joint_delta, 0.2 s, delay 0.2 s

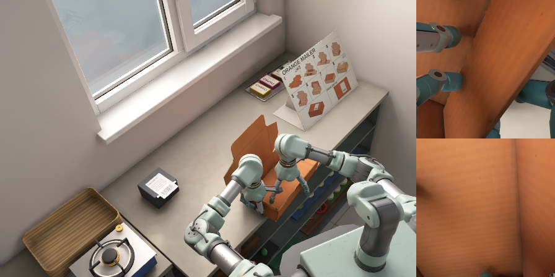R joints 64 15 -58 82 114 -137 -62, 546 -72 23, -2 4 -100, -98 17 3, 142, tips 0 -82 147, 70 41 147, -70 41 147. L joints 67 20 -66 93 113 -127 106, 521 67 31, 4 -7 -100, -100 7 -4, 27, tips 0 19 142, 23 -21 144, -14 0 139. Torso joints 264. Base. Camera -311 405 1291, 70 -17 -70, -35 -93 -13

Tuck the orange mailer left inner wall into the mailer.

R490475502515505483470499t500501500i501500499m500500500 L499498497493501498499484t500482490i464529473m522501488 B500500500
